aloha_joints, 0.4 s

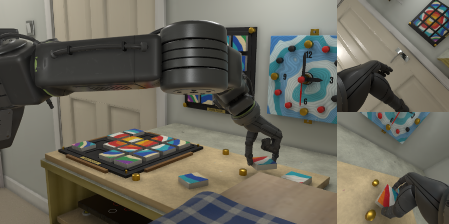R joints 107 69 -121 100 56 -62 79, 551 -420 57, 0 0 -100, 82 -57 0, 31, tips 13 8 105, 13 66 105, 6 38 53, -9 35 48, -18 34 43. L joints -21 53 22 129 22 -33 37, 500 379 130, 71 0 -71, -71 0 -71, 81, tips 13 10 103, 18 -89 104, 3 -90 105, -11 -90 102, -24 -88 86. Torso joints 625. Base. Camera -187 -801 344, 72 66 -21, 68 -74 -1
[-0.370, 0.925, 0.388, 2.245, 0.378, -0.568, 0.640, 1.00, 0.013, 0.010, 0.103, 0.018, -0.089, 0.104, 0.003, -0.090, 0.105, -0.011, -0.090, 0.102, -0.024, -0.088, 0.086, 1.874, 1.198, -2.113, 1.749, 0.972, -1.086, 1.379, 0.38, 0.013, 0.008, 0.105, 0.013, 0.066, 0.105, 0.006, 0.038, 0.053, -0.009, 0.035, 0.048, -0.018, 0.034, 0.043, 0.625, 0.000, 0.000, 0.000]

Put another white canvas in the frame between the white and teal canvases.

[-0.370, 0.925, 0.388, 2.244, 0.378, -0.567, 0.640, 1.00, 0.013, 0.010, 0.103, 0.018, -0.089, 0.104, 0.003, -0.090, 0.105, -0.011, -0.090, 0.102, -0.024, -0.088, 0.086, 1.918, 1.169, -2.065, 1.861, 1.089, -0.973, 1.044, 0.20, 0.014, 0.021, 0.104, 0.014, 0.053, 0.103, 0.006, 0.038, 0.053, -0.009, 0.035, 0.047, -0.018, 0.035, 0.043, 0.625, 0.000, 0.000, 0.000]
